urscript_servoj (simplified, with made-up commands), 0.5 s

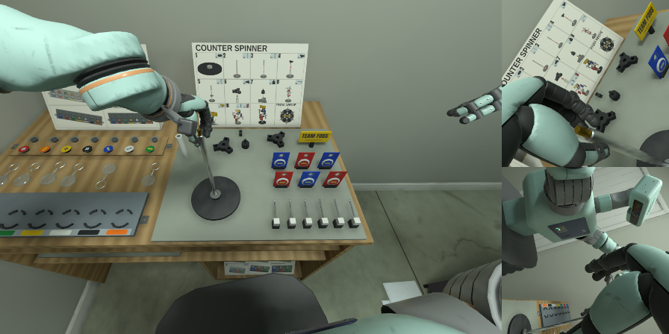R joints 91 111 -89 88 -58 137 3, 313 -411 351, 14 59 -80, -56 71 43, 81, tips 13 -10 103, 18 89 104, 3 90 105. L joints 127 57 -104 124 -116 54 -121, 420 29 268, 0 -1 -100, -86 51 -1, 16, tips 13 -24 105, 20 -52 105, 5 -52 106. Torso joints 291. Base. Head -10 48. Camera 110 -16 552, 60 -12 -79, -18 -98 1
right: servoj([1.5847, 1.9441, -1.5549, 1.5431, -1.0144, 2.3845, 0.0443])
right: rq_move(0)
right: set_thumb([0.013, -0.010, 0.103])
right: set_index([0.018, 0.089, 0.104])
right: set_middle([0.003, 0.090, 0.105])
left: servoj([2.2183, 0.9877, -1.8206, 2.1648, -2.0274, 0.9483, -2.1195])
left: rq_move(205)
left: set_thumb([0.013, -0.024, 0.105])
left: set_index([0.020, -0.052, 0.105])
left: set_middle([0.005, -0.052, 0.106])
set_torso([0.291])
set_base([0.000, 0.000, 0.0000])
set_head([-0.1806, 0.8373])

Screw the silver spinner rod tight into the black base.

right: servoj([1.5839, 1.9441, -1.5556, 1.5413, -1.0164, 2.3876, 0.0403])
left: servoj([2.2530, 0.9381, -1.8291, 2.1722, -2.0934, 1.0734, -1.9374])
left: rq_move(203)
left: set_index([0.020, -0.053, 0.105])
left: set_middle([0.005, -0.054, 0.106])
set_base([0.000, 0.000, -0.0001])
